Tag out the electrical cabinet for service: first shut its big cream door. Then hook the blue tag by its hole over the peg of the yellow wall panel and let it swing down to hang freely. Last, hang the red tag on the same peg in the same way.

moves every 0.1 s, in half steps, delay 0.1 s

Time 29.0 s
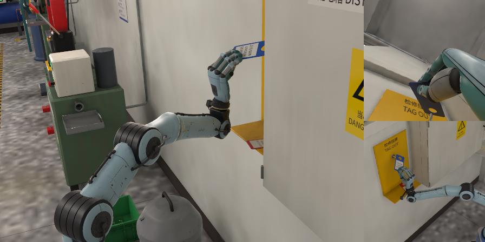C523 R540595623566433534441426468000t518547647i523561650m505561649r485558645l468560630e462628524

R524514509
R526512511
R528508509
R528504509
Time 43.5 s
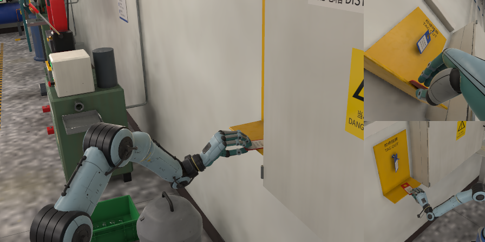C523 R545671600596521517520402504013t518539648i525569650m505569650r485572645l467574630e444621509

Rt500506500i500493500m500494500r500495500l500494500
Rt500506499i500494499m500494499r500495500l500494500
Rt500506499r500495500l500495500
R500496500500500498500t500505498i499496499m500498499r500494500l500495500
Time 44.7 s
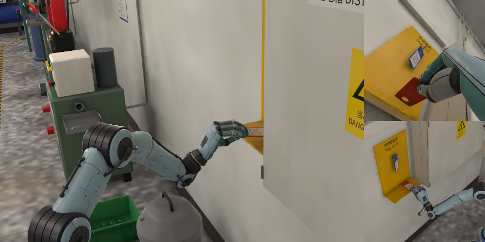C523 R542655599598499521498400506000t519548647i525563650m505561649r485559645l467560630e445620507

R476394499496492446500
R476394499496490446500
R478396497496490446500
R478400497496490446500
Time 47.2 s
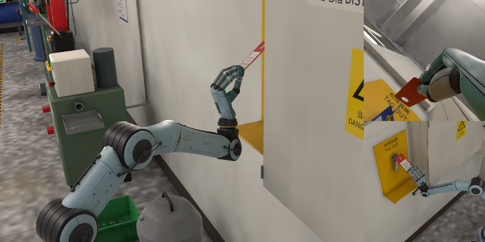C523 R541604602564431535425434506000t518548647i525562650m505561649r485558645l467560630e458620504

R526522505
R524520507
R524518507
R522512507
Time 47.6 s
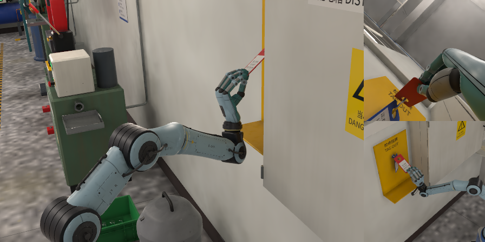C523 R545607603564431535425434506000t518548647i525562650m505561649r485558645l467560630e461622507

R524510507
R524506509
R526502509
R522502507
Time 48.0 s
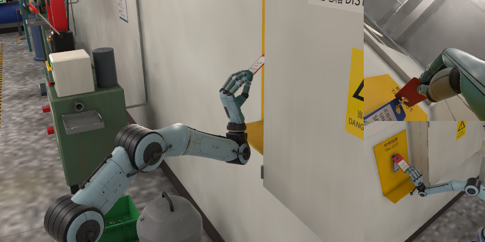C523 R548609605563431535425434506000t518548647i525562650m505561649r485558645l467560630e464624509

R518502507
R510500502t500520492r501496498
R506500502
hold
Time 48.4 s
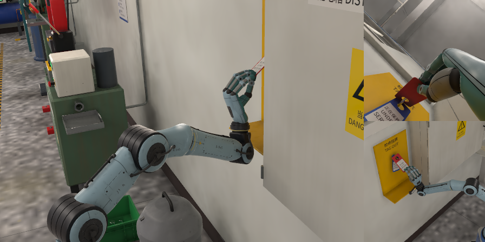C523 R551609605563431535425434506000t518548647i525562650m505561649r485558645l467560630e466625510

hold
hold
hold
Rt500512496i499490496m500498499r501498499
Rt500502500i500498500m500499500r500499500
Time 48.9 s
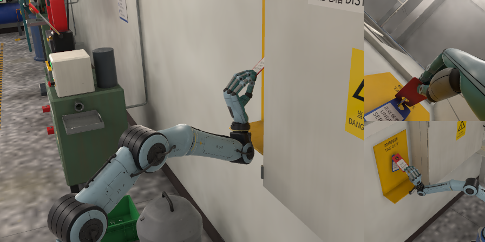C523 R551609606564431535425434506000t518548647i525562650m505561649r485558644l467560630e467625510

Rt500499500i500501500m500501500r500501500
Rl500501500
Rt500500499i500501499m500501499r500502500l500502500
Rt500499500m500502500l500503500
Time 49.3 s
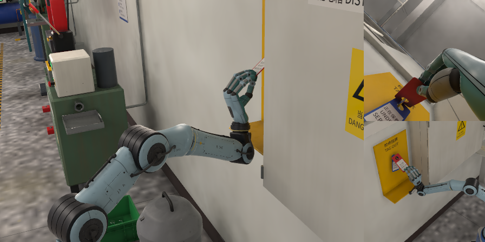C523 R551609606564431535425434506000t518545648i526564650m505562649r485559645l467560630e467625510

Rt500496500i500504500m500504500r500504500l500505500
Rt499491500i500510499m500510500r500508499l500511500
Rt499488500i499511500m500512500r500514500l500515500
Rt500488501i500512500m500513501r500517500l500515500
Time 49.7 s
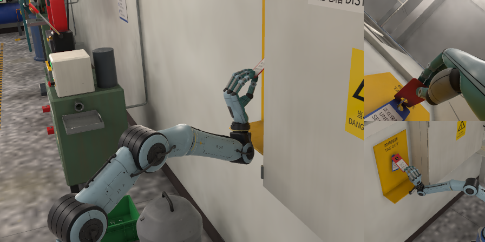C523 R551609606564431535425434506013t518540648i526571649m505569648r485565644l467568630e467625510

Rt500489500i500510500m500512500r500512500
Rt500489500i500510500m500511500r500511500l501511500
Rt500489500i500511500m500511500r500512500l501513500
Rt500489500i500511500m500511500r500513500l500515500
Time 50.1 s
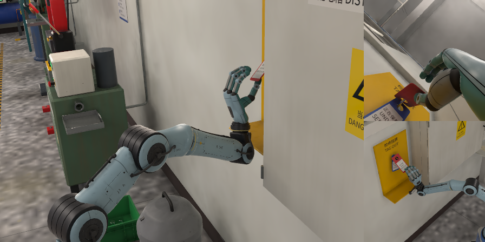C523 R551609606564431535425434506041t518525648i525584649m505584649r485582644l467584630e467625510

Rt500489500i500511500m500511500r500513500l500511499
Rt500492500i500508500m500508500r500509500l500508500
Rt500495500l500505500
hold
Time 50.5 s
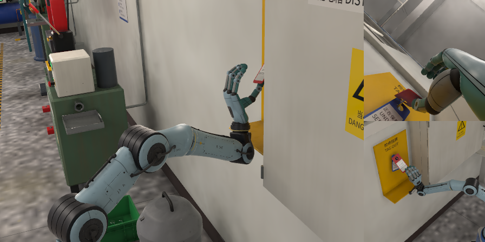C523 R551609606564431535425434506066t518513648i525597649m505597649r485597644l467599630e467625510

hold
hold
R498500500
R496506498500498502500
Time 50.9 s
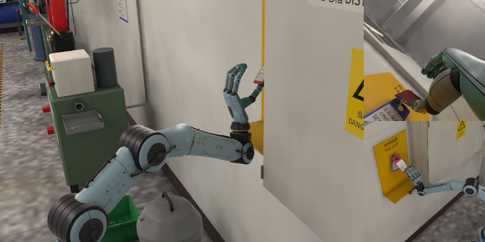C523 R551609606564431535425434506068t518512648i525597649m505597649r485598644l467601630e467625510

R492514494500498504500
R486524489500498508500
R481530487497498514500
R475528487497498520500
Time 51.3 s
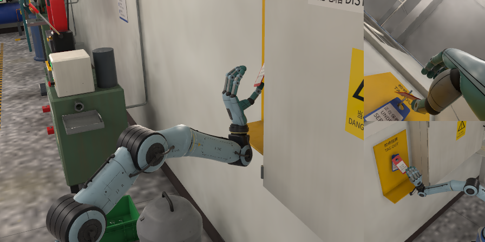C523 R550611605565433535427432506068t518512648i525597649m505597649r485598644l467601630e466625510

R473520487495496528500
R470508489494496536500
R468500491492494542500
R468494493492494546500
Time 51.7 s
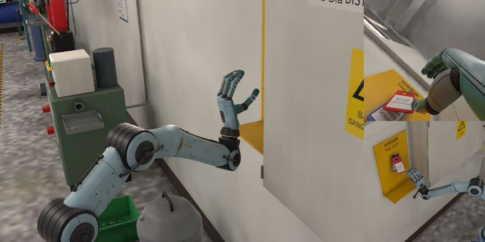C523 R547615603573444538437422506068t518512648i525598649m505597649r485598644l467601630e459621506

R470492493492494548500t500501500
R470490493492494548500t500502500
R470488493492494548500
R468486493492494548500
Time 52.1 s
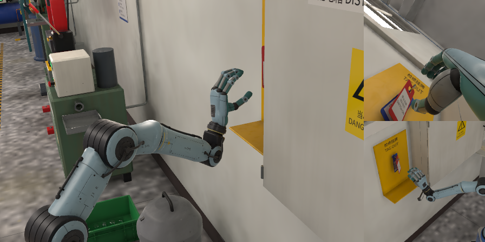C523 R543615602583465543458410508067t518513648i525598649m505597649r485598644l467601630e448614498

R470486493490494548500
R470488493490492550500
R470486491490492550500
R468488493492492550500
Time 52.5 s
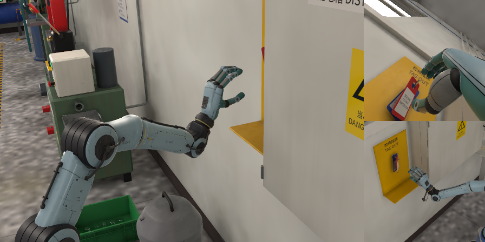C523 R539614601587489547481402512066t518514648i525598649m505597649r485598644l467601630e437608488

R470486493492494550500
R470486493492494548500
R472486493490494548500
R472486493490494546500
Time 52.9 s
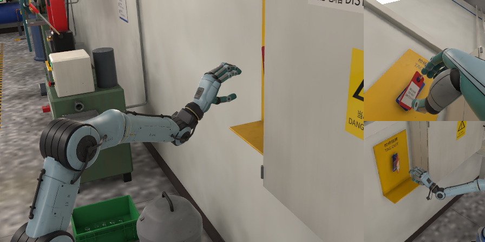C523 R534613600585514550506401516066t518514648i525598649m505597649r485598644l467601630e429604478

R474488495492494542500
R478490495495494534500
R484492497495496526500
hold
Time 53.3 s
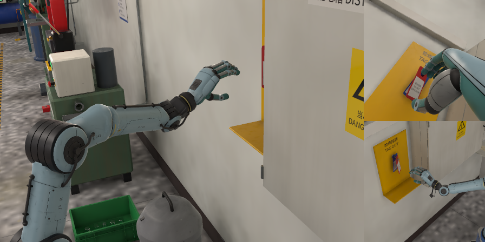C523 R530613600579533552527406520066t518514648i525598649m505597649r485598644l467601630e424601470

hold
hold
hold
hold
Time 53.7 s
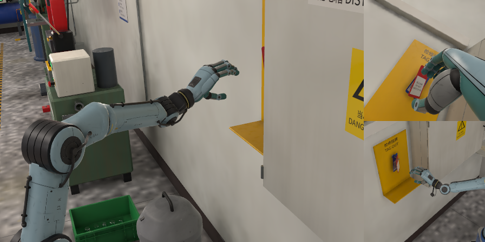C523 R529613600577538552531407522066t518514648i525598649m505597649r485598644l467601630e423600468

hold
hold
hold
R500500500
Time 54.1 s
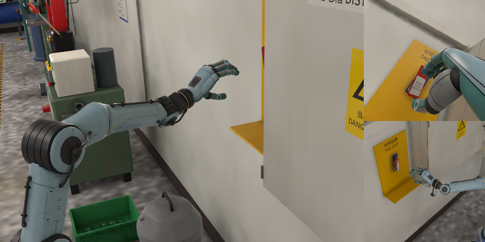C523 R529612600577538552531407522066t518514648i525598649m505597649r485598644l467601630e423600468

hold
hold
hold
hold
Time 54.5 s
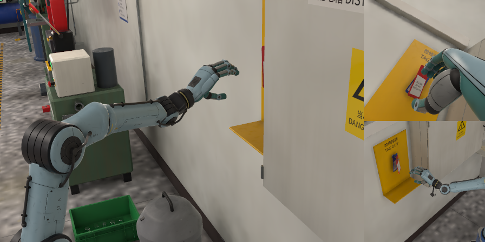C523 R529612600577538552531407521066t518514648i525598649m505597649r485598644l467601630e423600468

hold
hold
hold
hold
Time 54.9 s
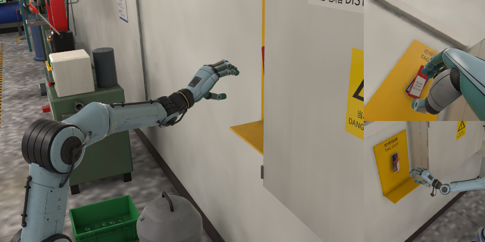C523 R529613600577538552531407521066t518514648i525598649m505597649r485598644l467601630e423600468

hold
hold
hold
hold
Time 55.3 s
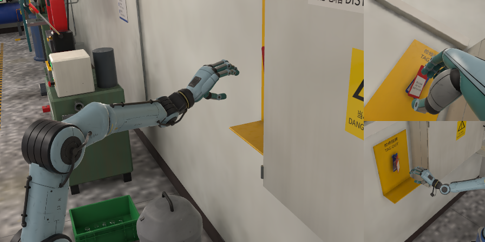C523 R529612600577538552531407521066t518514648i525598649m505597649r485598644l467601630e423600468

hold
hold
hold
hold
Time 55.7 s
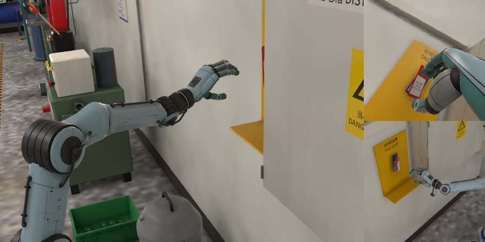C523 R529613600577538552531407521066t518514648i525598649m505597649r485598644l467601630e423600468

hold
hold
hold
hold
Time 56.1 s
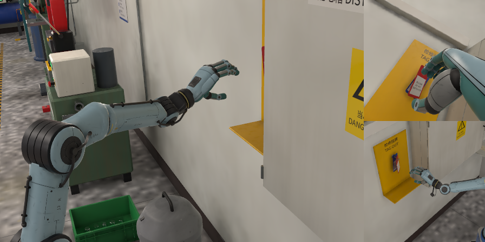C523 R529612600577538552531407521066t518514648i525598649m505597649r485598644l467601630e423600468

hold
hold
hold
hold
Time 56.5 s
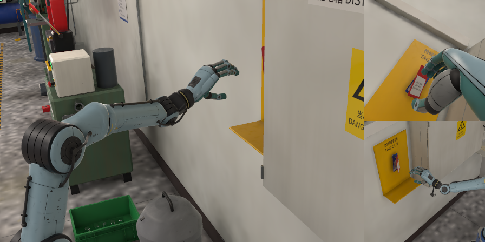C523 R529612600577538552531407521066t518514648i525598649m505597649r485598644l467601630e423600468

hold
hold
hold
hold
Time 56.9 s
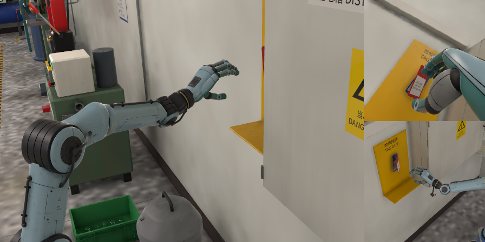C523 R529612600577538552531407521066t518514648i525598649m505597649r485598644l467601630e423600468

done
